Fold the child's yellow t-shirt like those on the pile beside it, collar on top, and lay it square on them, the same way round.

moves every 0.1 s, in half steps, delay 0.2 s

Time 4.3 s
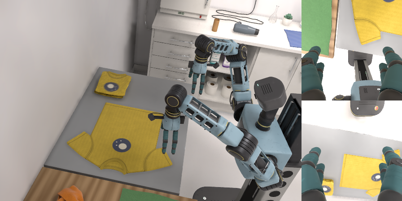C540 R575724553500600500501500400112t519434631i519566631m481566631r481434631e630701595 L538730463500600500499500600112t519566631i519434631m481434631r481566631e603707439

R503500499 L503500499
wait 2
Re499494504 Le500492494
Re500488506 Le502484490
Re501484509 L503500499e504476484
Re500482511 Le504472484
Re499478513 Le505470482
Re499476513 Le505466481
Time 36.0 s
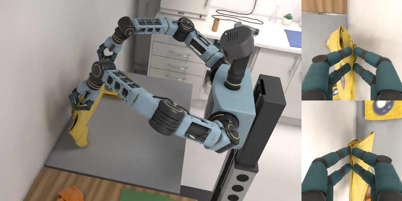C540 R461712573452587509586548484000t519490629i519506628m481508629r481492629e557677599 L446712484452587508414451515000t518510629i519494628m481492628r481508629e529668427

R544524491498500493500 L543522493498500493500
R541524492498500493500 L541524492498500493500
R541524492498500493500 L541524492498500493500
R541524494498498493500 L540526492498500493500
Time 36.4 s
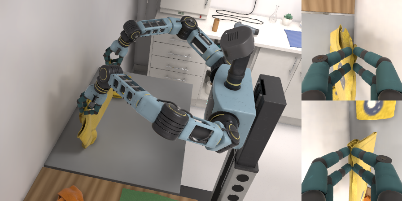C540 R469716571455589508587546484000t519490629i519507628m481508629r481492629e561676603 L453716483455589508412454515000t518510629i519494628m481492628r481508629e531667422

R539526494498498493500 L540526492498500493500
R539528494498500493500 L539528494498500493500
R537528493498500493500 L537528493498500493500
R537528493498500493500 L537528493499500491500
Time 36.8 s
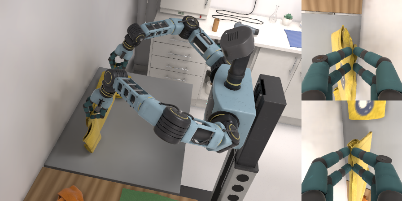C540 R475721570458591507589542484000t519490629i519507628m481508629r481492629e563677607 L460721481458590507411457516000t518510629i519494628m481492628r481508629e532668418

R537528493498500493500 L537528493
R536528495498500493500 L535528492498500493500
R534528494498500493500 L534528494498502493500
R530526494498500493500 L530526494498500493500
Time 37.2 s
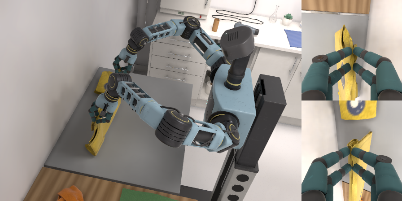C540 R481725569462592507591539484000t519490629i519507628m481508629r481492629e565679609 L466725480462592507409461516000t518510629i519494628m481492628r481508629e533669415

R525522497 L526522495500500494500
R519516496500500496500 L519516496
R513510499 L512510496
L507504498
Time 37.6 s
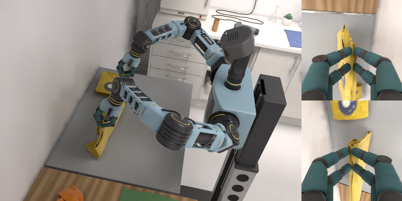C540 R486730568465593506592536483000t519490629i519507628m481508629r481492629e567680611 L470730480465593506408464516000t518510629i519494628m481492628r481508629e533670413

R504500500
hold
hold
hold
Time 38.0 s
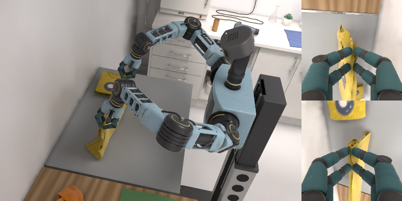C540 R487731568466594506592535484000t519490629i519507628m481508629r481492629e567681611 L472731479466594506408465516000t518510629i519494628m481492628r481508629e533670413

hold
hold
hold
hold
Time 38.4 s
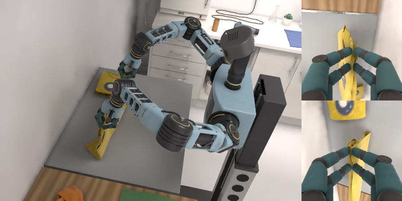C540 R487731568466594506592534484000t519490629i519507628m481508629r481492629e567681611 L472731479466594506408465516000t518510629i519494628m481492628r481508629e533670413

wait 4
R504500500 L504500500
R509502499501500498500 L510502497499500497500
R514506497 L514506497
R524512494499500497500 L524510494499500497500
R533516493500500496500 L533516493500500496500
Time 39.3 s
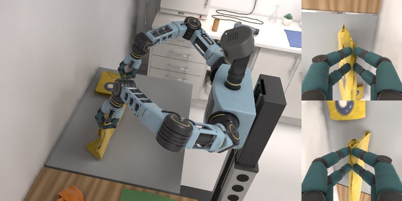C540 R488732568466594506592534484000t519490629i519507628m481508629r481492629e567681611 L472732479466594506408466516000t518510629i519494628m481492628r481508629e533670413

R540520492498500495500 L540520492498500495500e508498490
R543522493498500493500 L544524491498500493500
R544526491498500493500e513502509 L544526491498500493500
R543528493498500493500 L544528491498500493500
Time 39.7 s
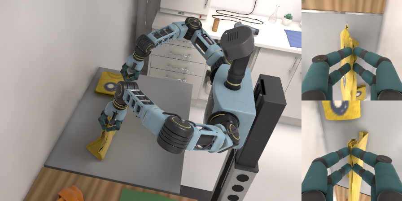C540 R492734567468595506593532484000t519490629i519507628m481508629r481492629e569681613 L476734478468595506407468516000t518510629i519494628m481492629r481508629e534670411

R544530491498500493500 L543528493498500493500
R544530491498500493500 L543530493498502493500
R543530493498500493500 L543532493498500493500
R541532492498500493500 L541532492498500493500
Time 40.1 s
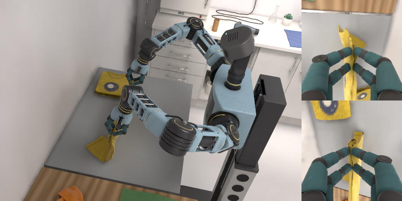C540 R499739566472596505594529483000t519490629i519507628m481508629r481492629e571682615 L483739477471596505406471517000t518510629i519494628m481492629r481508629e536671409

R541534492498500493500 L541532492498500493500e496526483
R541534492498500493500 L541534492499500491500
R540534492499500491500 L540534492
R540534492 L540534492498500493500
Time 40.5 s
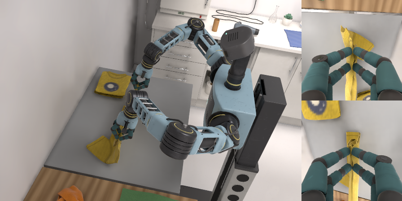C540 R506744565475597504595525483000t519490629i519507628m481508629r481493629e573684617 L490744476475597504405475517000t518510629i519494628m481492629r481508629e536673407

R539534494498500493500 L540536492498500493500
R541536494498500493500 L540536492498500493500
R541536494498500493500 L540536492498500493500
R539536494498500493500 L540536492498500493500e496526488
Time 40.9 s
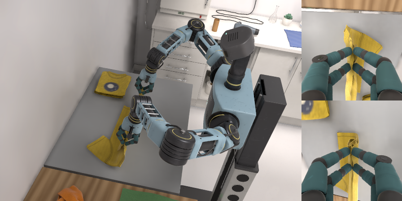C540 R512750563479598504596522483000t519490629i519507628m481508629r481493629e574686618 L496750475479598503404479517000t518510629i519494628m481492629r481508629e536676404

R540536492498500493500 L540536492498500493500e494530487
R540536492498500493500 L540536492501500492500
R540536492499500491500 L539536494500500494500
R539534494 L539536494498500493500
